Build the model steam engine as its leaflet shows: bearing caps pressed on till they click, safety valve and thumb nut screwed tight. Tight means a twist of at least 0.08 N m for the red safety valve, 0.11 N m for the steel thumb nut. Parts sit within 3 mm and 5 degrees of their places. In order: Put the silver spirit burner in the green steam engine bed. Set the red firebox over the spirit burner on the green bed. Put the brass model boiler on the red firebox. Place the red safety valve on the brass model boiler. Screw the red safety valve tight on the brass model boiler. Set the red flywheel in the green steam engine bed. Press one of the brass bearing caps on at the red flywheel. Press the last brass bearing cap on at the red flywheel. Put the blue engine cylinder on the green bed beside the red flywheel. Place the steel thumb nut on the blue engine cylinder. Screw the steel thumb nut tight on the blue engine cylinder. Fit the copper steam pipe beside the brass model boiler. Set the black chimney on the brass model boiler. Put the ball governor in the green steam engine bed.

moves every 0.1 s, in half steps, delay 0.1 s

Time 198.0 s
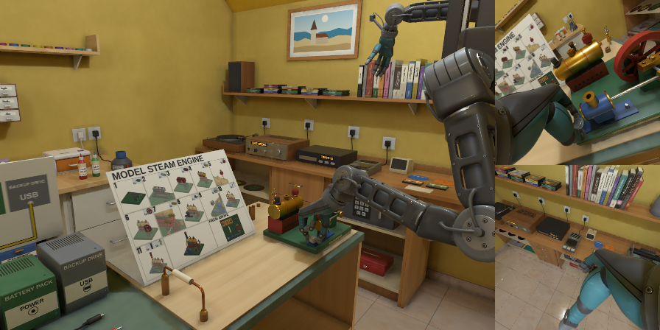C513 R630480636451587498559535573096t515488623i521606624m504606625r487607622e720434576 L546607487501600501585499447010t512471624i517438625m506455569r490458561e605560391

Lt498484497i504514496
Lt499483497i504515496
Lt500483497i503515495
Lt502483497i501515495
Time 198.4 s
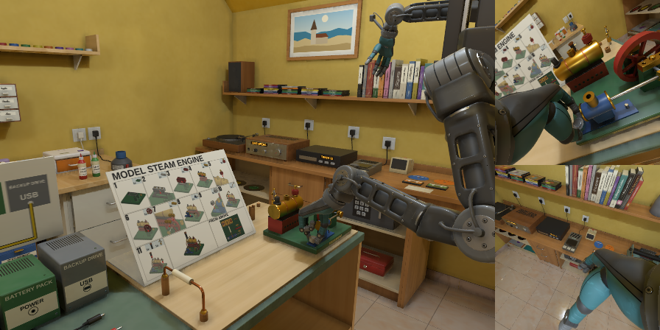C513 R630480636451587498559535573096t515488623i521606624m504606625r487607622e720434576 L546607487501600501585499447005t505469624i524441625m506455569r490458562e605560391

hold
Lt497498500i502501500
Lt496501500i504498500
Lt496502500i504497500
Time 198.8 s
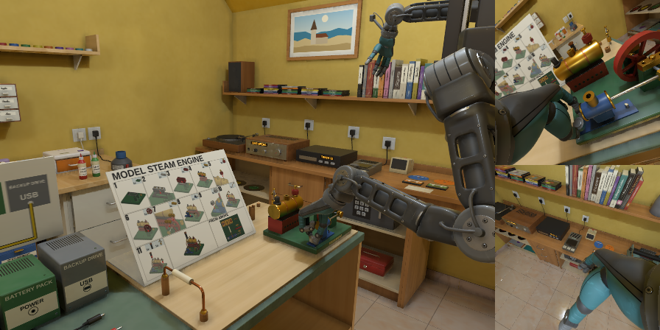C513 R630480636451587498559535573096t515488623i521606624m504606625r487607622e720434576 L546607487501600501585499447003t501467624i529442625m506455569r490458562e605560391

Lt501505500i500495500
Lt507507500i493493500
Lt513508500i487493500
Lt513506500i487495500
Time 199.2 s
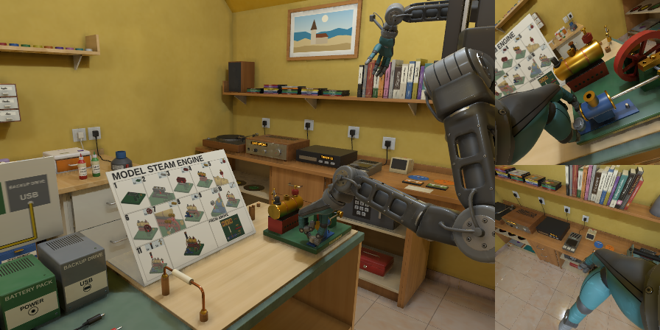C513 R630480636451587498559535573096t515488623i521606624m504606625r487607622e720434576 L546607487501600501585499447012t506473624i524435625m506455569r490458562e605560391

Lt509500499i492501499
Lt505491498i498509498
Lt503485497i501515497
Lt499485497i502515497
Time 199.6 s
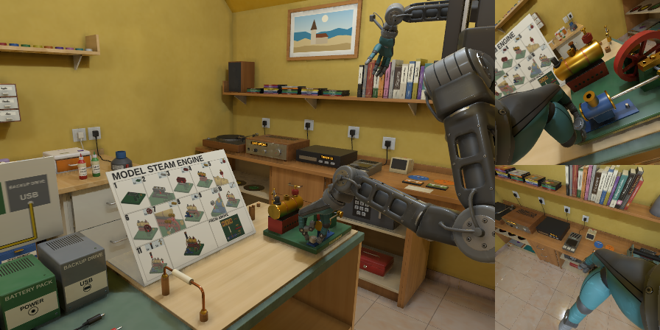C513 R630480636451587498559535573096t515488623i521606624m504606625r487607622e720434576 L546607487501600501585499447011t515472624i516437624m507455569r490458562e605560391

Lt498486497
Lm500500501
L500502500t498485496i503514495
Li504514495
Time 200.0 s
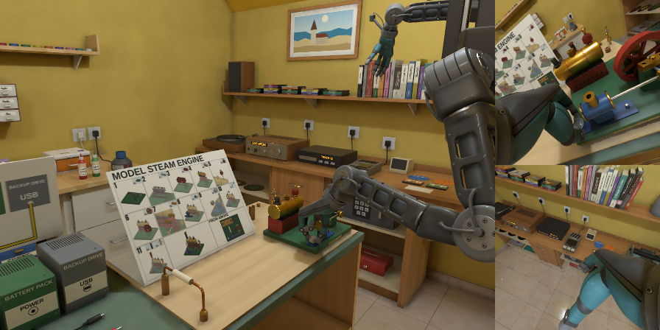C513 R630480636451587498559535573096t515488623i521606624m504606625r487607622e720434576 L546607487501600501585499447010t512471624i517438625m507455570r490458562e605560391

Lt498483497i504515495
Lt499483497i503515495
Lt500482498i501515496
Li499515496
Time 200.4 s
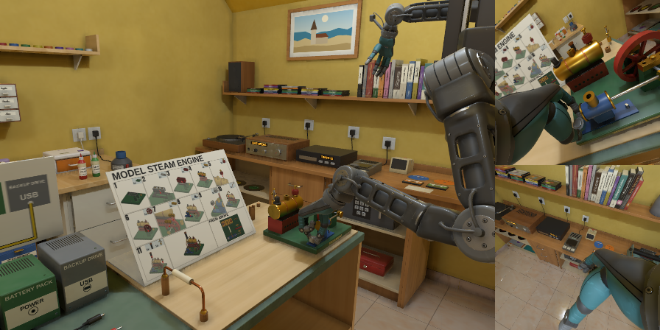C513 R630480636451587498559535573096t515488623i521606624m504606625r487607622e720434576 L546607487501600501585499447005t504468624i526441625m506455570r490458562e605560391

Lt497497500i502502500
Lt497500500i503499500
Lt496501500i504498500
Lt499503500i502497500
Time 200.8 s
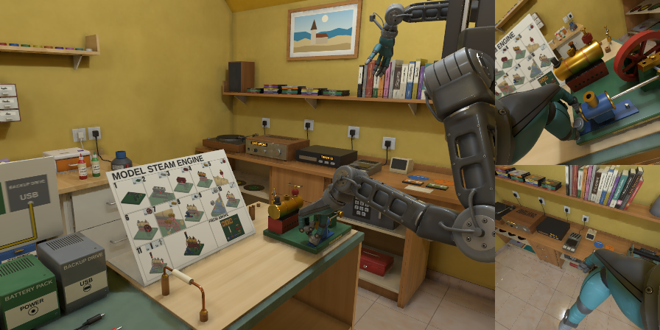C513 R630480636451587498559535573096t515488623i521606624m504606625r487607622e720434576 L546607487501600501585499447004t499467624i529442625m506455570r490458562e605561391

Lt505506500i496494500
Lt512508500i490492500
Lt514507500i486493500
Lt511502499i490498499
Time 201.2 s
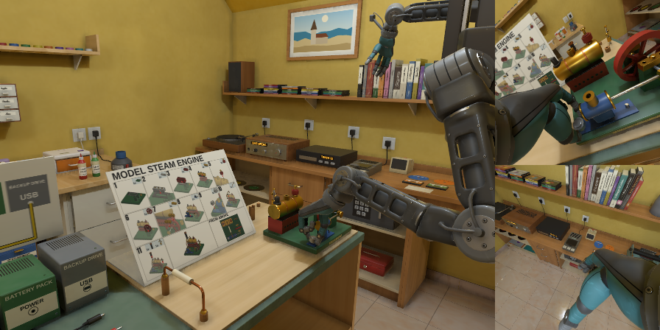C513 R630480636451587498559535573096t515488623i521606624m504606625r487607622e720434576 L546607487501600501585499447015t509474624i521434625m506455570r490458562e605561391

Lt506494499i495506499
Lt503487497i500513497
Lt502484497i501515497
Lt498486497i502514496
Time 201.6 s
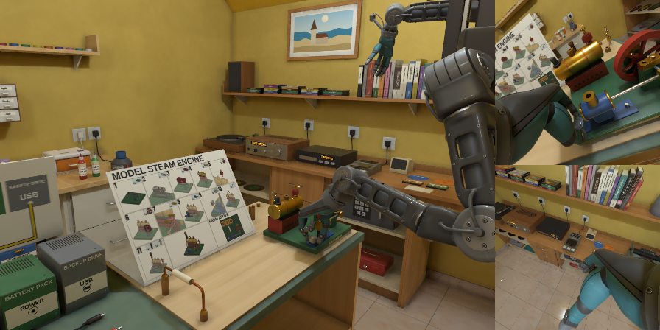C513 R630480636451587498559535573096t515488623i521606624m504606625r487607622e720434576 L546607487501600501585499447011t515472624i516437625m507455570r490458562e605560391

Lt498486497i503514496
Lt497485496
Li504514495
Lt499484496i503515495
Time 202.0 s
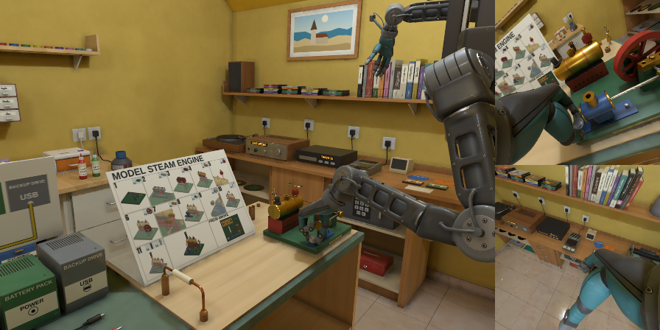C513 R630480636451587498559535573096t515488623i521606624m504606625r487607622e720434576 L546607487501600501585499447009t510471624i519438625m507455570r490458562e605561391

Lt500483497i503515495
Lt501483498i502515496
Lt502483498i500515496
hold
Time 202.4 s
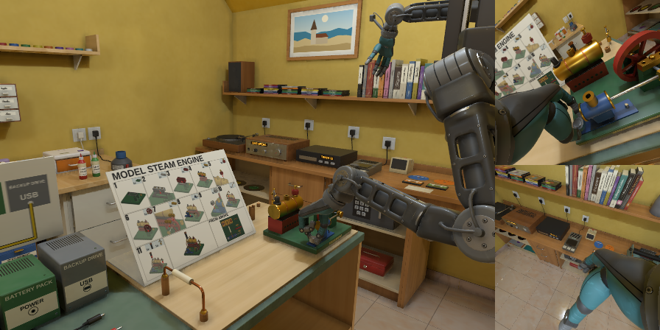C513 R630480636451587498559535573096t515488623i521606624m504606625r487607622e720434576 L546607487501600501585499447003t503467624i526442625m507455570r490458562e605561391

Lt498499500i503500500
Lt496501500i505498500
Lt497502500i504497500
Lt501505500i499495500
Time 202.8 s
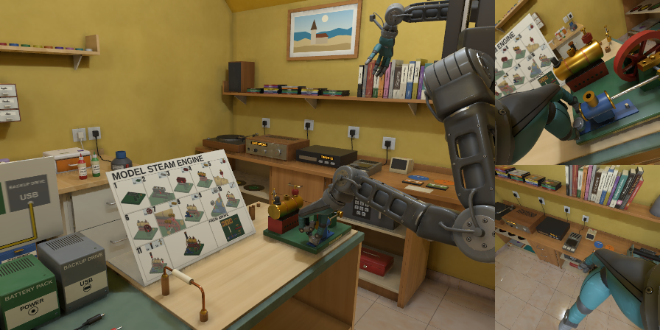C513 R630480636451587498559535573096t515488623i521606624m504606625r487607622e720434576 L546607487501600501585499447004t499467624i530441625m507455570r490458562e605561391

Lt509507500i492493500
Lt514508500i487493500
Lt513504500i488496500
Lt508498499i493503499
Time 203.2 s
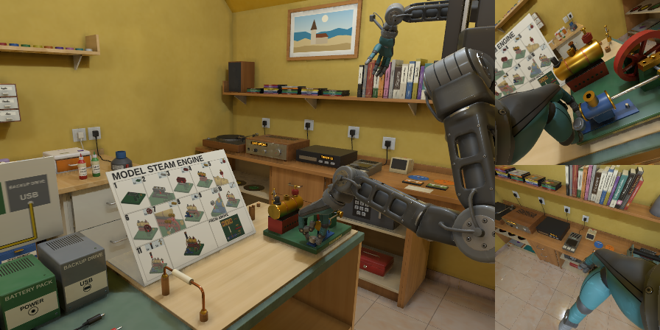C513 R630480636451587498559535573096t515488623i521606624m504606625r487607622e720434576 L546607487501600501585499447015t512475624i518434625m507455570r490458562e605561391

Lt504490498i498510498
Lt502485497i501515497
Lt499486497i502514496
Lt498486497
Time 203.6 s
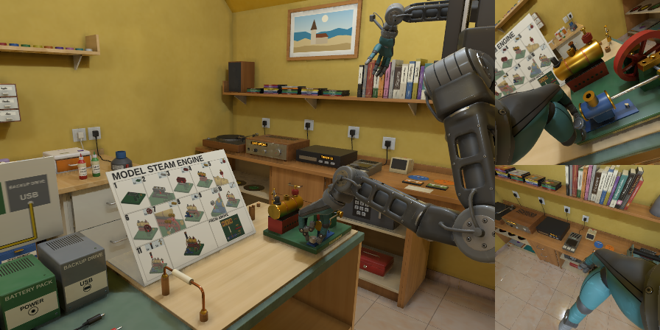C513 R630480636451587498559535573096t515488623i521606624m504606625r487607622e720434576 L546607487501600501585499447010t514472624i516438625m507455570r490458562e605560391

Li503513495
Lt498485496i504514495
Lt498484496
Lt498483497i503514496
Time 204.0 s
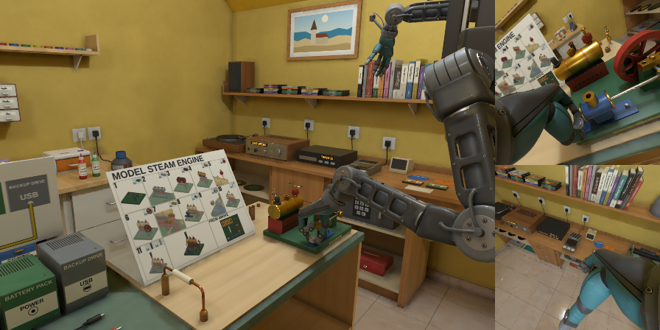C513 R630480636451587498559535573096t515488623i521606624m504606625r487607622e720434576 L546607487501600501585499447009t510471624i520439625m507455570r490458562e605561391

Li502515496
Lt501483498i501515496
Lt503483497i499515495
Lt497497500i502502500
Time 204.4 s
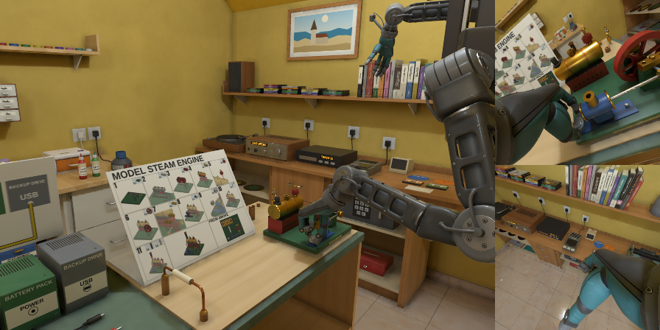C513 R630480636451587498559535573096t515488623i521606624m504606625r487607622e720434576 L546607487501600501585499447003t503467625i527443625m507455570r490458562e605561391

Lt496500500i504499500
Lt496501500i504498500
Lt500503500i501496500
Lt506506500i495493500
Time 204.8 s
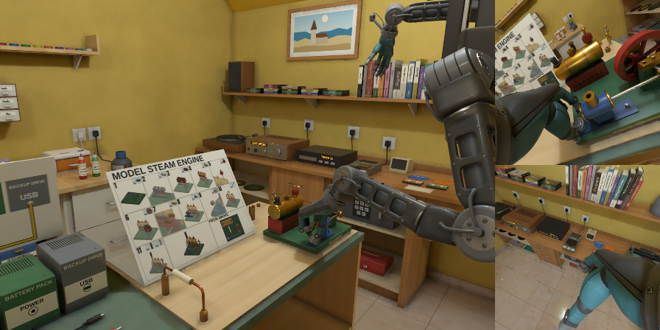C513 R630480636451587498559535573096t515488623i521606624m504606625r487607622e720434576 L546607487501600501585499447005t499468624i531441625m507455570r490458562e605561391

Lt512508500i488492500
Lt514507500i487494500
Lt510501499i490500499
Lt505493498i496508498
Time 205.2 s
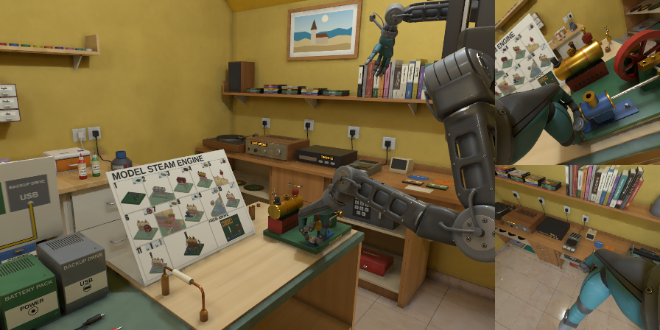C513 R630480636451587498559535573096t515488623i521606624m504606625r487607622e720434576 L546607487501600501585499447016t513475624i517433625m507455570r490458562e605561391

Lt502486497i500514497
Lt502484497i502515497
Lt498486497i502514496
Lt498486497i503514496
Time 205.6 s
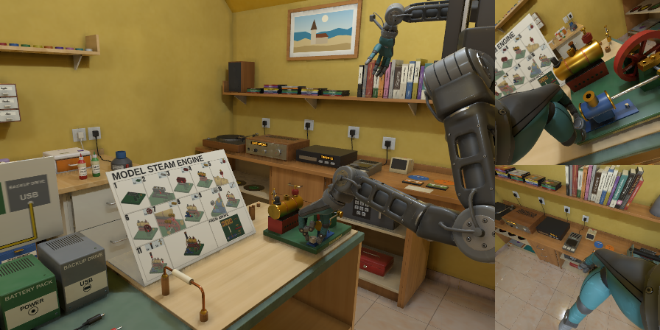C513 R630480636451587498559535573096t515488623i521606624m504606625r487607622e720434576 L546607487501600501585499447010t514472624i516437625m507455570r490458562e605560391

Lt497485496
Lt498484496i504514495
Li504515495
Lt500483497i504515495
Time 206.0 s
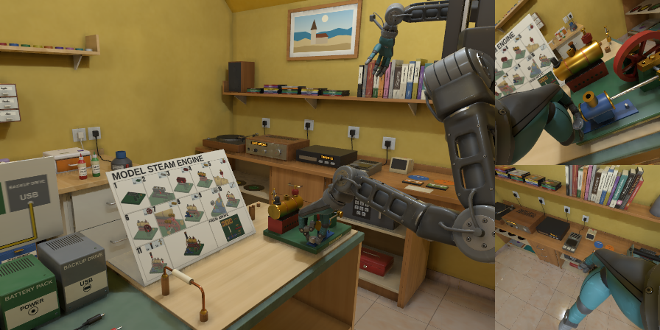C513 R630480636451587498559535573096t515488623i521606624m504606625r487607622e720434576 L546607487501600501585499447008t508470624i521439625m507455570r490458562e605561391

Lt501483498i502515496
Lt503483498i500515496
Lt504484498
Lt497499500i503500500
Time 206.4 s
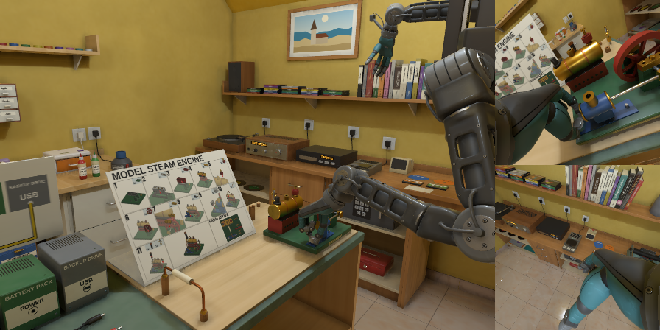C513 R630480636451587498559535573096t515488623i521606624m504606625r487607622e720434576 L546607487501600501585499447001t502466624i528444625m507455570r490458562e605560391

Lt496502500i504497500
Lt498504500i503495500
Lt503506500i497493500
Lt510508500i491492500
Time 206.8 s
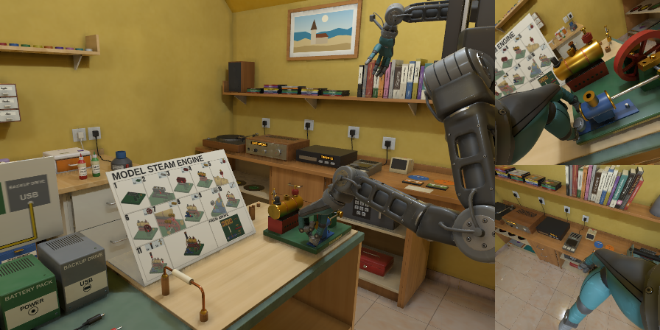C513 R630480636451587498559535573096t515488623i521606624m504606625r487607622e720434576 L546607487501600501585499447007t500469624i530439625m507455570r490458562e605561391

Lt514507500i486494500
Lt512503500i489498500
Lt507496499i494505499
Lt503488498i499512498
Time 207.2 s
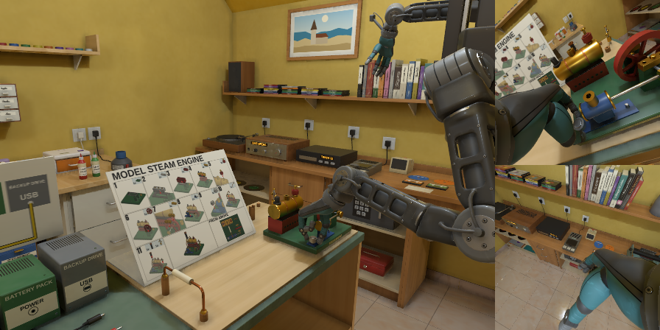C513 R630480636451587498559535573096t515488623i521606624m504606625r487607622e720434576 L546607487501600501585499447014t514474624i516435625m507455570r490458562e605561391

Lt502485496i501515496
Lt499486497i502514496
Lt498486497
Li503514496
